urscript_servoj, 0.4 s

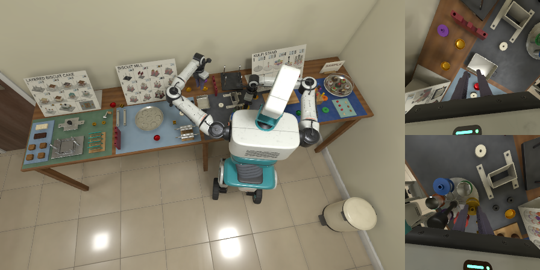R joints 99 7 -97 93 -81 83 13, 399 40 911, 0 0 -100, 95 -30 0, 26. L joints 112 58 -110 86 -78 90 -10, 498 381 963, 0 0 -100, -59 -81 0, 26. Torso joints 331. Base. Camera -494 247 2175, 45 6 -89, 10 -100 -2
servoj([1.7295, 0.1148, -1.7007, 1.6278, -1.4150, 1.4487, 0.2313]) # right
rq_move(204) # right
servoj([1.9542, 1.0131, -1.9133, 1.4974, -1.3684, 1.5709, -0.1754]) # left
rq_move(204) # left
set_torso([0.331])
set_base([0.000, 0.000, 0.0000])

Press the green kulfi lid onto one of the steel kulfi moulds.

servoj([1.7709, 0.2973, -1.6832, 1.7594, -1.3967, 1.4616, 0.2278]) # right
rq_move(188) # right
servoj([1.9535, 1.0132, -1.9136, 1.4983, -1.3689, 1.5701, -0.1750]) # left
set_base([0.000, 0.000, 0.0003])
